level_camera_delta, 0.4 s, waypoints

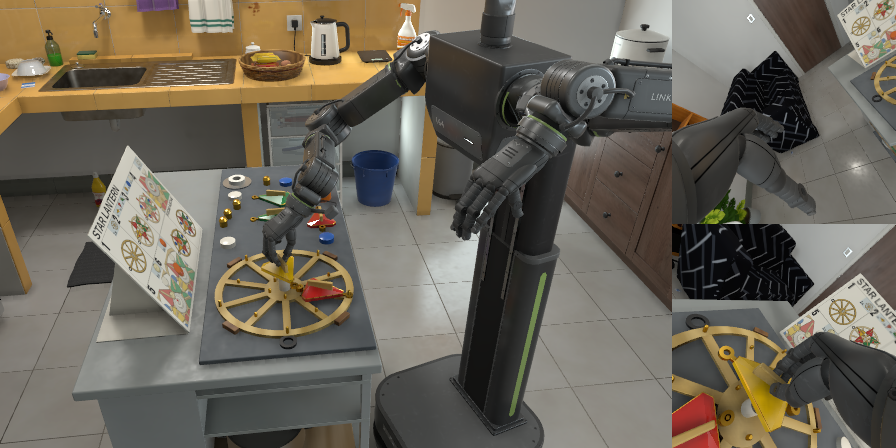R -127 719 1025, -5 100 -3, -87 -6 -49, 3, tips 13 30 104, 20 46 105, 6 46 106, -8 36 48, -18 34 43. L 210 404 672, 0 100 0, 92 0 39, 81, tips 13 10 103, 18 -89 104, 3 -90 105, -11 -90 102, -24 -88 86. Base. Camera 830, 0 52 85, 100 0 0

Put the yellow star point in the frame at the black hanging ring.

R514534434501542501497t501512496i499495498m499494497r500500500l500500500 L500500499t500500500 B500500500
